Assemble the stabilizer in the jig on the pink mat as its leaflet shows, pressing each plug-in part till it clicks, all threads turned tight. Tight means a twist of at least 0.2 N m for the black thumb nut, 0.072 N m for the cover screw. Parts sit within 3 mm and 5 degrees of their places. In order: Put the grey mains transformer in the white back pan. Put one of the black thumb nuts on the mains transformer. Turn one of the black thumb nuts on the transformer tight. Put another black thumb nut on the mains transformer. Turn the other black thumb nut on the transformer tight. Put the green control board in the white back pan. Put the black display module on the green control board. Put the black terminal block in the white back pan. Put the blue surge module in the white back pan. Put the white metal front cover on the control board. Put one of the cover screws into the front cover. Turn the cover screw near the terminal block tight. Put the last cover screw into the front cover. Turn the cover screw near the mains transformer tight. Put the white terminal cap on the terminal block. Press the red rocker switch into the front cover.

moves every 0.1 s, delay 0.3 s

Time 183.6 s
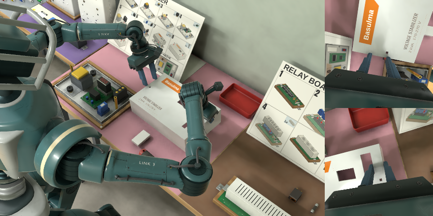C549 R536779483530591528568499427028e515729393 L484784531522594476427500432039e396733542

R499502500 L497492502499498500540
R500504500 L496491502499495500540
R500506500 L496492500498491500540
R499507500 L497493496496488500540
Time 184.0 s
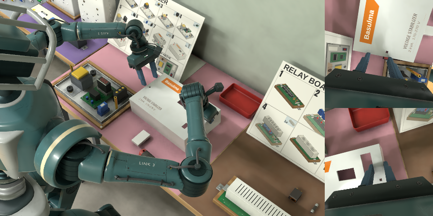C549 R536780483530591528568501427028e515729392 L483783532522594476427500431053e396733543

R499508500 L498495493494485501534
R499508500 L499496492494483501500
R499507500 L500497492494482500500
R498505500 L500497492494482500500
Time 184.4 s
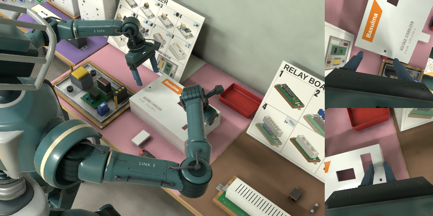C549 R536783483529591529568501427028e515730392 L482779531526593475438496421089e393732545

R498504501 L499497491494482501500
R498503501 L499497491495482501500
L499497492495482500500
L499497492494482500500
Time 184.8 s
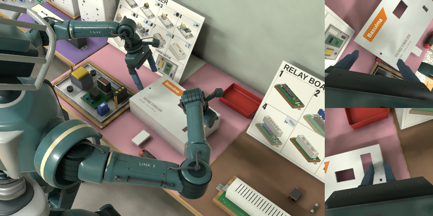C549 R536786483529591529567501426027e515731392 L482778528531592475458489410110e390733546

L500497493494482501500
L500497493494482501500
L499497493494482500500
L499497493494483500500
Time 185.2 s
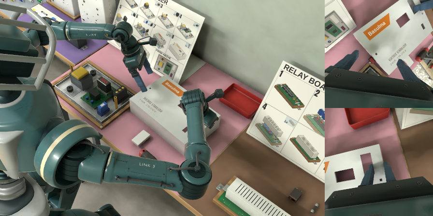C549 R536786483529591529568502426027e515732392 L482777524538590477487481403110e387734547

L499497493495483501500
L500497492495483501500
L499497492494482500500
L499497493494482500500
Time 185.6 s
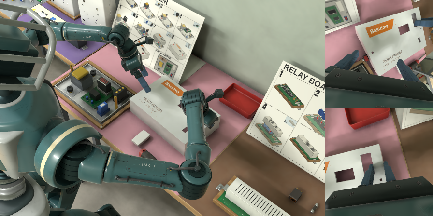C549 R536786483529591529568502426027e515732392 L482776521543588481513473405110e385735548

L499498494494483500500
L499500493495484501500
L500504494496487501500
L500509495497491500500
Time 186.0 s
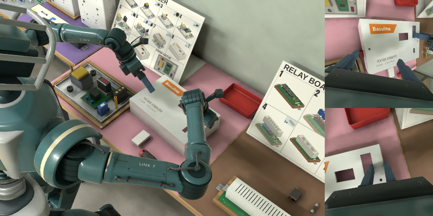C549 R536786483529591529568502426027e515732392 L481774518547587486538465414110e384735548

L501514497498495500500
L501517498
L501518498
L501516499
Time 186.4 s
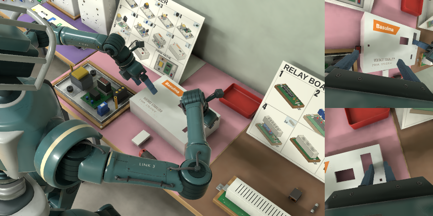C549 R536786483529591529568502426027e515732392 L481777515549587489552461424110e385737548

L501511499
L501507499
L500503500
hold
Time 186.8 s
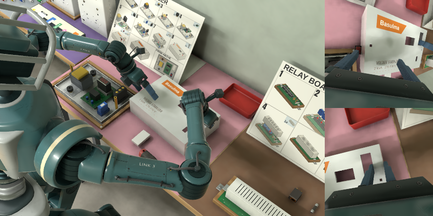C549 R536786483529591529568502426027e515732392 L482784515548587489553461425110e385741547

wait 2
L501500499
hold
L503501497
L504501496
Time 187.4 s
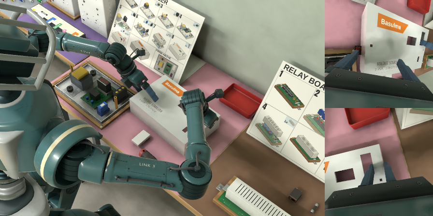C549 R536786483529591529568502426027e515732392 L482785514548587489553461424110e385742546

L504501495
L504501495
L503501496
L503500497
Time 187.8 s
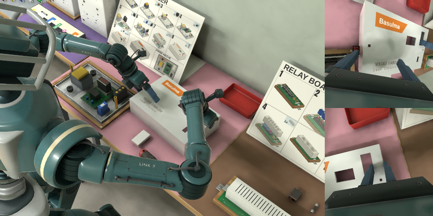C549 R536786483529591529568502426027e515732392 L483786513548587489553461424110e386742545

hold
L502500497
hold
hold
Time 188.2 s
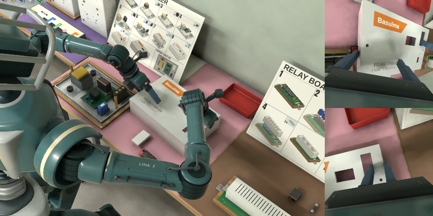C549 R536786483529591529568502426027e515732392 L484786512548587490554462424110e388742545

R497499501 L502499497
R497497501 L502497497
R497495501 L502495497
R497493501 L502493497
R497492502 L502491497
R497492502 L502491497
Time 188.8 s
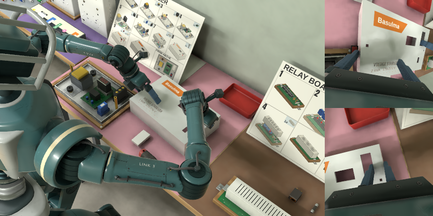C549 R536786483530591529568501426027e515732392 L484786512547588490554463424110e388742545

R497493502 L502492497
R497495502 L502494497
R497496502
hold
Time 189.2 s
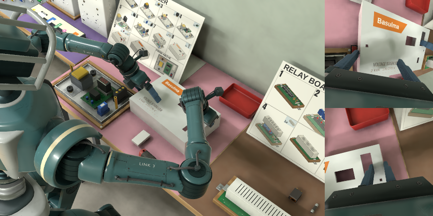C549 R536784483530591528568500427027e515731392 L484784512547588490554462425110e388741545

hold
hold
R497498502503500503500 L503496497
R496497503504500504500 L503495496
R496495503 L503494496
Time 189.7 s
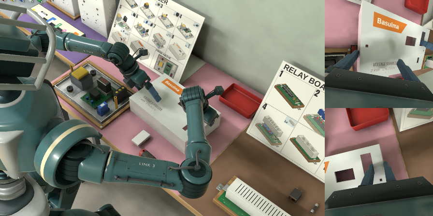C549 R536783483530591528568500427027e515730392 L484783512547588490554462425110e388740545

R496491503 L502491496
R496486503e501493501 L503486496
R496481503e501492501 L503481496
R496478503e501492502 L502478496
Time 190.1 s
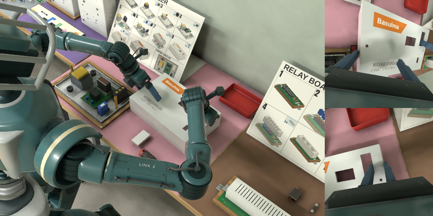C549 R537783482529591530568502427027e515730391 L485782512547588490554463425110e389740545

R496476503e501493503 L502475496
R496473503e501492502 L502473496
R496472503e501491502 L502473496
R496474503e501491504 L502475496
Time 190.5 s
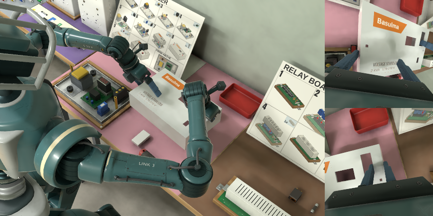C549 R537775483528591530568503427027e515728391 L485775512547588490554463425110e389737545

R496478503 L502478496
R496484503 L502484496
R496490503 L502490496
R496494503 L503494496
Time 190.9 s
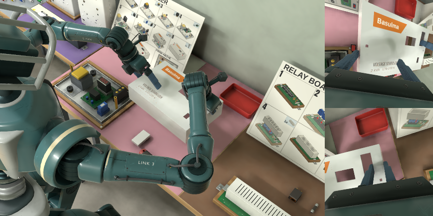C549 R536766483528591530568503427027e516724391 L485765512547588490554463425110e390732546

hold
R496497503 L502497496
hold
hold
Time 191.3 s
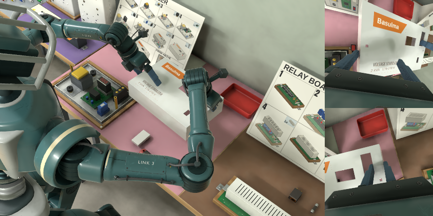C549 R536763483528591530568503427027e516723392 L485762512547588490554463425110e391730546

R494497504 L500498497
R492497505 L498498498
R488497507 L494497499
R484497508 L490497501
R479497511 L485497503
R475497513 L481498505
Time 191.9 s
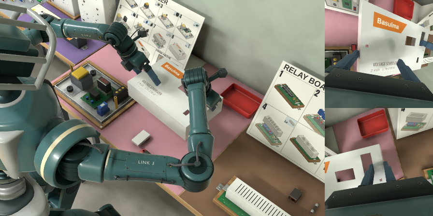C549 R536762483528591530568503427027e516723392 L484762512547588490554463425110e390730547

R471498515502500502500 L477498506499501498500
R468498516502499502500 L474497507
R468497516 L474497507499501499500
R468497516 L474497508499501499500
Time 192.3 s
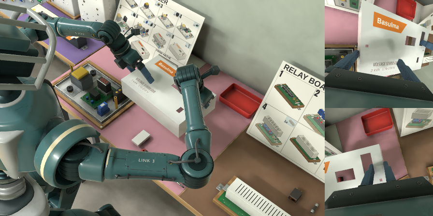C549 R529762486528591530568503427027e516723395 L477762515547588491554463425110e384730549

R468497516 L474497508499501498500
R467498516502499503500 L473497508499501498500
R467498516e497497525 L472498508
R466497517e497496526 L472498509499501499500e466497503
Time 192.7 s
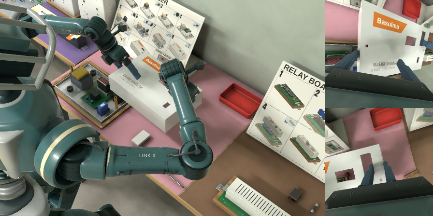C549 R517762492528591530569503428027e516724402 L465761520547588491555463426110e372731553

R466497517 L472498509
R466497516502499502500 L473497509499501498500
R466498516 L472498508499501498500
R466497517 L472497509
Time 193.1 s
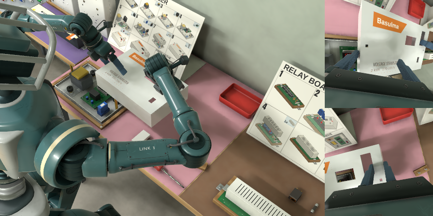C549 R505762498527591530570503429027e516723411 L452761526547588491556463426110e358730555

R466497516 L472498509499501499500
R466497516502499502500 L473497509
R467498516 L473498508499501498500
R467498517 L473498509
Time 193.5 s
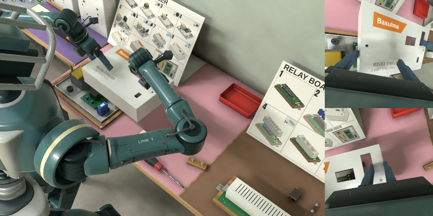C549 R492762504527591531571503429027e513723422 L440761531547588492557463427110e343729554

R467497516 L473498509500501498500
R468497515 L474497508
R468497515502499502500 L474497508499501499500
R469498515 L475498508
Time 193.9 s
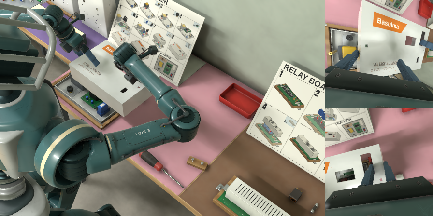C549 R480762510527591531571503430027e509723433 L427761537547588492558462427110e328727551

R470498515 L477498508499501498500
R474498513 L480498506
R478498511 L484498504500501498500
R482498509 L488498502
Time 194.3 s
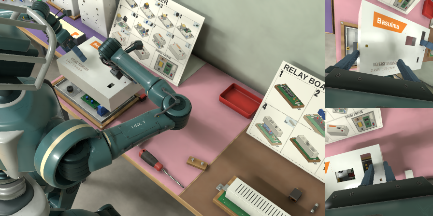C549 R468762516526591531572503431027e504723443 L415760542547588492559463428110e315724544

R486497506502500502500 L493498500499501499500
R491497504 L497498498
R494498503
R495498503 L502499497
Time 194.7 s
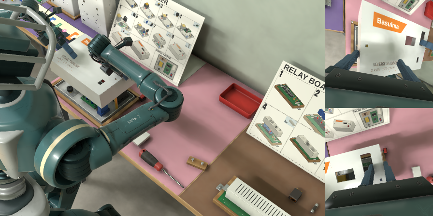C549 R460762520526591531572503431027e499722450 L406760546547588493559463428110e306721539

R496498502
hold
hold
R496499501 L503499496
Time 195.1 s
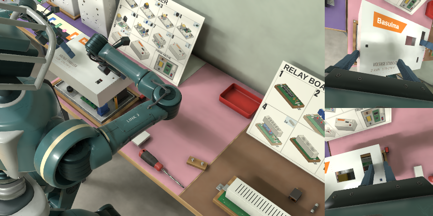C549 R458762520526591532573503431027e498722451 L405760546547588493559463429110e305720538

R496500501501501502500 L503501496
R496502500 L503503495
R496504500 L503505495499502499500
R496508500501501503500 L503508495
R496511500 L503511495
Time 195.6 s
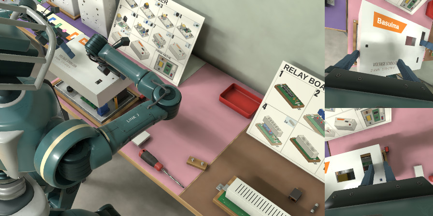C549 R458762520526591531573503431027e498723451 L404761546547588493559463429110e305720538

R496513501 L503513495498502498500
R495513501 L503514496
R495514501501501502500 L503516496
R496516502e497506502 L503517496
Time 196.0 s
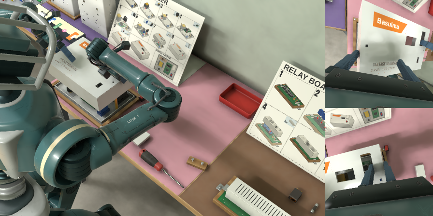C549 R458767519525592531572503431027e498725451 L404765546546588492559463429110e305721538

R496516502 L503516496
R496514501 L503514496
R496512501 L503513496
R496510502 L503510496
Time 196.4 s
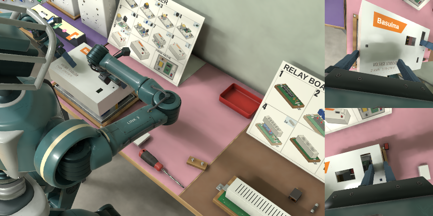C549 R458774519525592530572503431027e498728450 L404773546546588492559462429110e304721537

R496507502 L503507496
R496503501 L504504496
R496500501
R496499502
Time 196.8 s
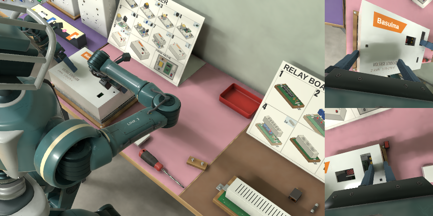C549 R458780519525592530572503431027e497731450 L404778545546588491559462429110e305722537

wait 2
L504499496
R497499502 L504500496
R497501502502500502500 L504501497
R497502503 L504502497500501498500
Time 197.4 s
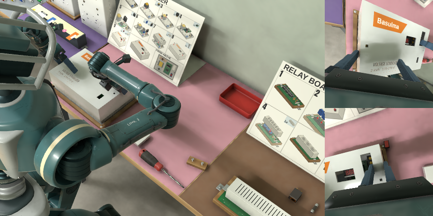C549 R458781519525592530572503431027e497732450 L404779545546588491559462429110e305722538

R496503502 L504503497
R496503502 L503504496
R496503502 L503504496
R496502502 L503503496
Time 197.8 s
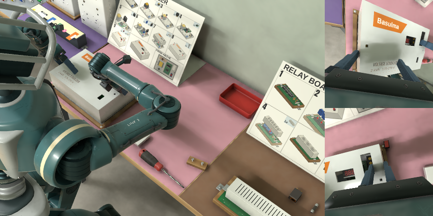C549 R458782519525592530572503431027e497732449 L404781546546588492559462429110e305723538

R496501502 L504501497
R496500502 L504500497
hold
L503499496
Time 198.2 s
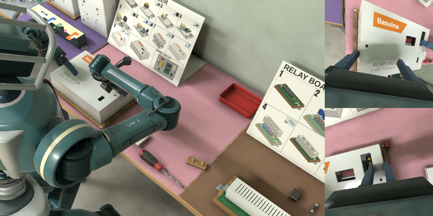C549 R458784520525592531572503431027e497733449 L404782545546588492559463429110e305723538

hold
hold
R496499501 L504499496
R496500501 L504500496
R496501502 L504501496
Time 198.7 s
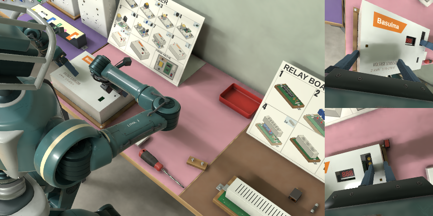C549 R458785520525592531572503431027e497733449 L404783545546588492559463429110e305723538

R496501502 L503502497
R496501502 L503502497
R496500502
R496501502 L503501496
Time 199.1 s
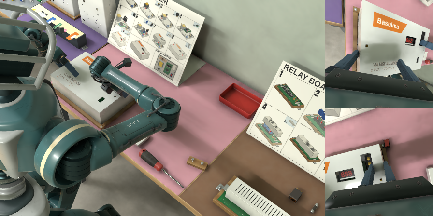C549 R458786520525592531572503431027e497734449 L404784545546588492559463429110e305723538

hold
hold
R498500501 L500500499499501499500
R500500500500500500512 L498499501499500500500
L498499502
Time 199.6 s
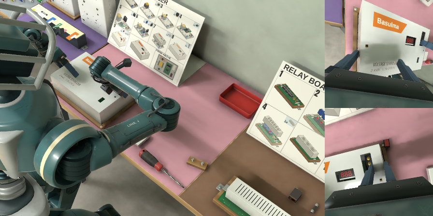C549 R458786519525592530572503431027e497734449 L404785545547588493559463428110e305723538

L498500502500500500500
hold
hold
hold
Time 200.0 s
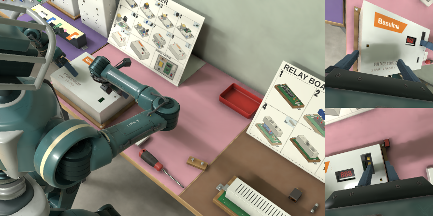C549 R458786520526592530572502431039e497734450 L404784546547588492559463429110e305723538

R499497499 L499497500
R498494498 L498494500
R497488497 L496489500
R497482495 L493484501
R497474493 L492476501
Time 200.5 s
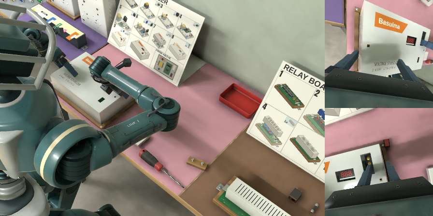C549 R458785519525592530572503431039e497734449 L403784546546588492559463428110e305723537

R498468491500502500487 L492470501501500500500
R504470487499505501500 L499469502503499501500
R512477482498508502500 L508473503505497503500
R524486474497513504500 L519481504508496505500
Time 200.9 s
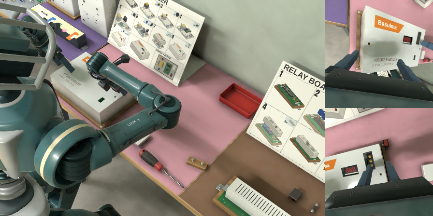C549 R456778517525592531572503431039e498730449 L401777546547588493559463428110e302720535

R533493467497518505500 L527487504511496506500
R537498464496520505500e523492463 L535490505513495506500e547515532
R538500464496520506500e521486460 L539491506514493507500e558511533
R539500462496521506500e519492458 L536492505513494507500
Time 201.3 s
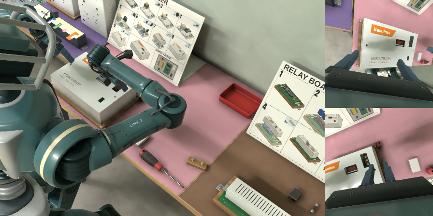C549 R461767509526593526563504423026e502726444 L404766548543590501563471428110e305721538

R540501461496522506500e516500456 L529494504511495505500
R538503462496521506500e513503455 L519496503508497503500
R537505464497520506500e510504454 L511497501505498502500
R537508463499520506500e507503451 L505498501
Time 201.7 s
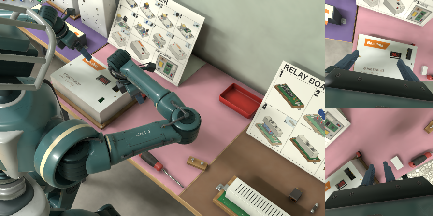C549 R478767493523596513537504407026e512723427 L419762550533592522571492430110e328726551

R538511463499521507500
R537512464500521507500 L500500500
R536512466500520506500
R536512465500520506500
